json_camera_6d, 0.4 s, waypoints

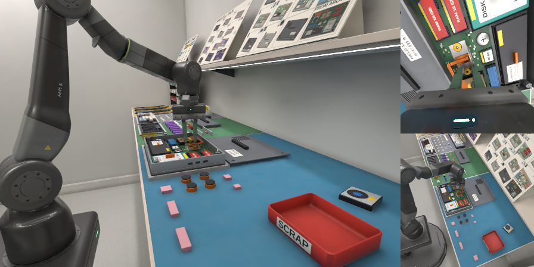R -35 18 779, 3 97 25, -100 4 -4, 22. Base. Camera 256, -3 -97 -24
{"arm": {"position": [-0.035, 0.018, 0.779], "rotation": [0.048, 0.244, -0.969, -0.998, 0.040, -0.039], "gripper": 0.022}, "base": [0.000, 0.000, 0.000]}

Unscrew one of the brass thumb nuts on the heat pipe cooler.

{"arm": {"position": [-0.035, 0.018, 0.779], "rotation": [-0.803, 0.170, -0.571, -0.595, -0.180, 0.783], "gripper": 0.022}, "base": [0.000, 0.000, 0.000]}
